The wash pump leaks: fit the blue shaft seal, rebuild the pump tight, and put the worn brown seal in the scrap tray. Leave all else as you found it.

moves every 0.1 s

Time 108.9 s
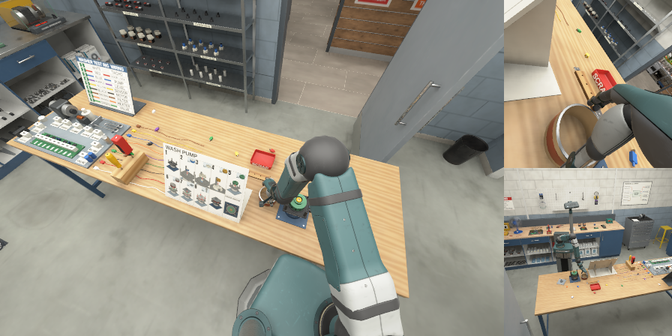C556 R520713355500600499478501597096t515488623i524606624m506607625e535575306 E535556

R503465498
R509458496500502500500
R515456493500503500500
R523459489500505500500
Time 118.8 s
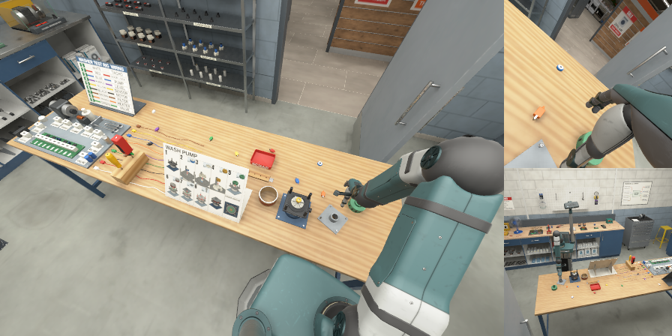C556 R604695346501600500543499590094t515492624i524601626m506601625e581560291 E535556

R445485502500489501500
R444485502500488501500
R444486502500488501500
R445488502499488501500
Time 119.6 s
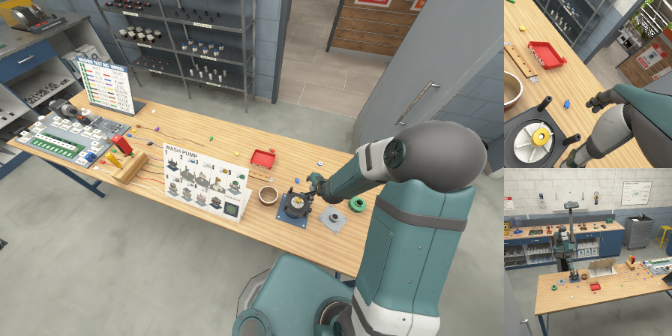C556 R564686346501600500512500599094t515492624i524601626m506601625e559550289 E535556

R468504501500493501500
R476504501500495500500
hold
hold
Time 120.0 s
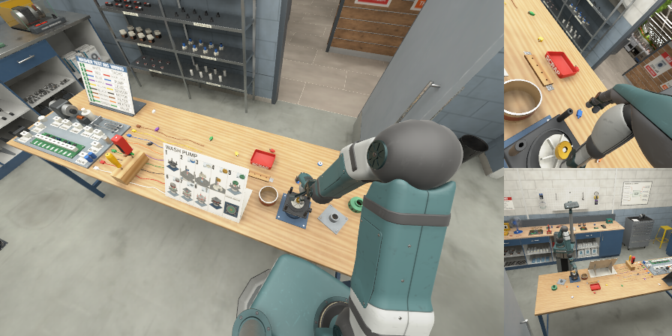C556 R553687347500600500504500600094t515492624i524601626m506601625e555551290 E535556

R499500500500500500500
hold
hold
R500508500
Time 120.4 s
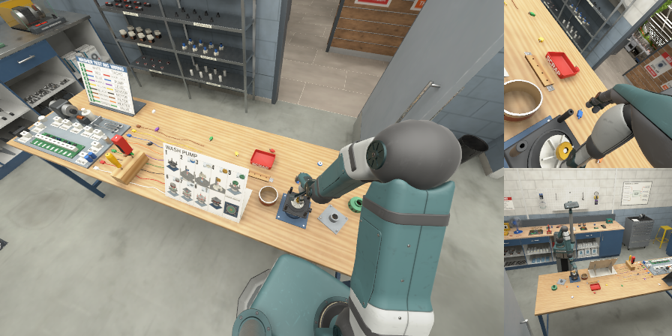C556 R553687347500600500503500600094t515492624i524601626m506601625e554551290 E535556

R500515500
R500518501
R499517501500500500500
R500511501
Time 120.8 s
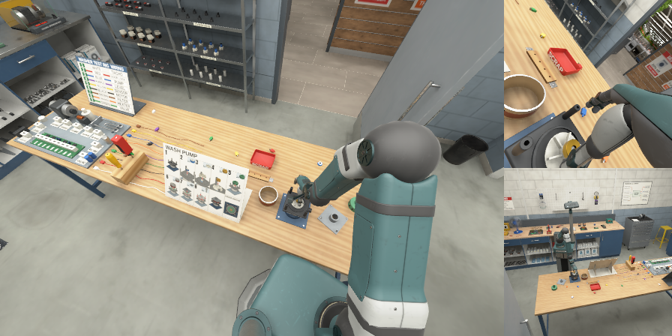C556 R552694347500600500503500600094t515492624i524601626m506601625e554556295 E535556

hold
hold
hold
hold
R502500502
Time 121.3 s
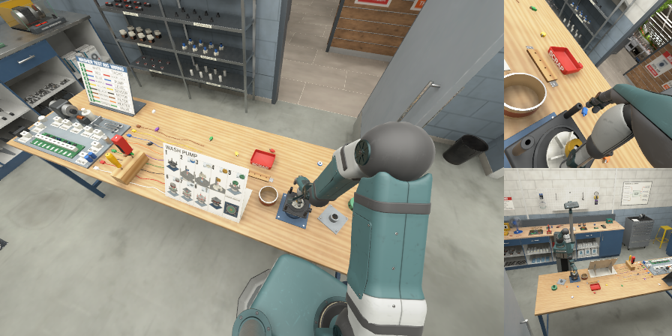C556 R552695347500600500503500600094t515492624i524601626m506601625e555557296 E535556

R504500504500501500500
R504500505
R504500505500501500500
R504499505t499503501
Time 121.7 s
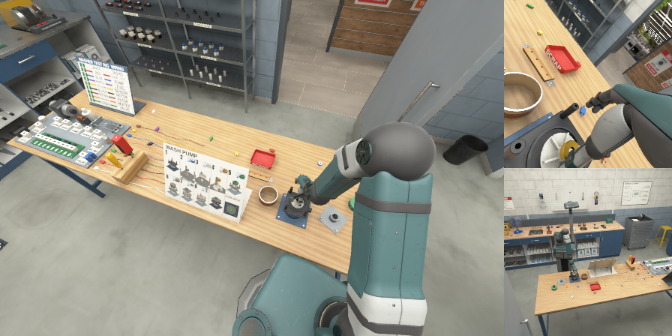C556 R554695349500600499505501600096t517488623i524601626m506601625e555558296 E535556

R504499506500501500500t498505501
R504499507
R504500507501501500500t497509502
R504500507t498512503
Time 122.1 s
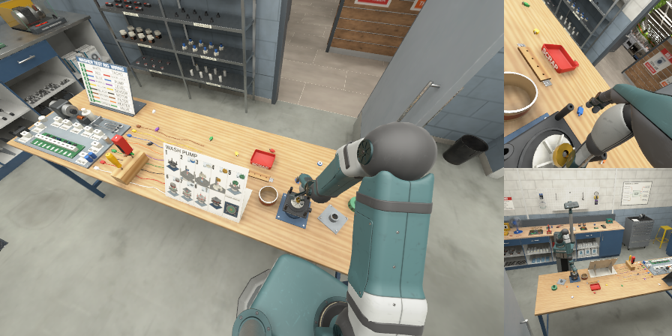C556 R556695351500600500506500600096t513486621i524601626m506601625e556558297 E535556

R503500507t500513503
R501500508t502513503
R500500508t504512503
R499501507500500500500t505505501
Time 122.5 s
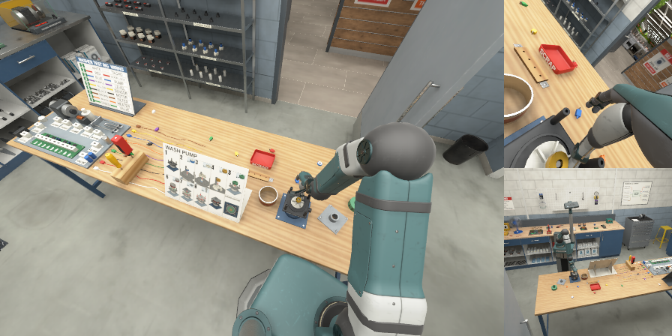C556 R556695354500600500506500600089t510497624i524601626m506601625e556559297 E535556

R498501506t505497499
R498500505t505490498
R497500504500499500500t506490498
R495500502t508493497
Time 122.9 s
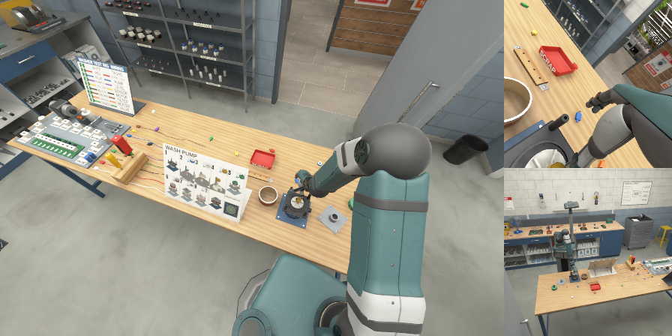C556 R554695356500600500504500600092t509494623i524601626m506601625e555559297 E535556

R494501501t510494497
R495500500500500500500t511493498
R495500499500499500500t513491499
R495501497t512489499
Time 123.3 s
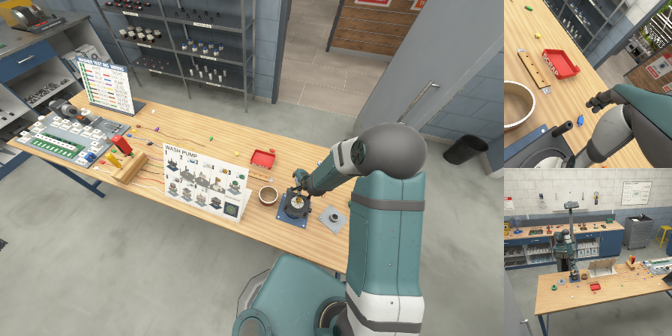C556 R552695357500600500502500600091t515495622i524601626m506601625e554559297 E535556

R496501496t508489499
R496501496500500500500t505490498
R496500495500499500500t502490497
R496500495t499493498
